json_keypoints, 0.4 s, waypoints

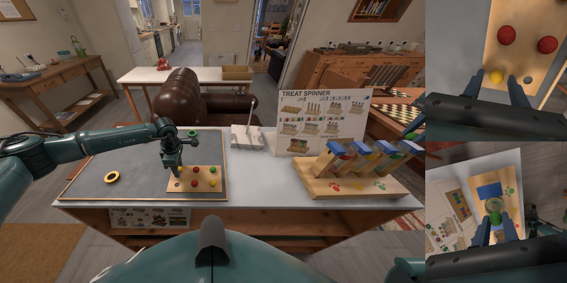R 444 -614 1074, 0 1 -100, -100 -2 0, 23. L 472 141 869, 1 -3 -100, -100 3 -1, 46. Base. Camera 113 0 1351, 74 0 -67, 0 -100 0
{"right": {"points": [444.7, -615.0, 1194.2, 466.0, -613.9, 1074.2, 422.8, -614.8, 1074.3]}, "left": {"points": [471.3, 144.8, 989.2, 438.7, 142.2, 869.1, 505.1, 140.5, 869.5]}, "base": [0.0, 0.0, 0.000]}

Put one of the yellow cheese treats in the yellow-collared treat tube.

{"right": {"points": [444.7, -615.0, 1194.3, 454.4, -614.1, 1074.3, 434.4, -614.5, 1074.3]}, "left": {"points": [471.3, 145.0, 989.2, 461.9, 141.7, 869.1, 481.9, 141.2, 869.3]}, "base": [0.0, -0.1, 0.000]}
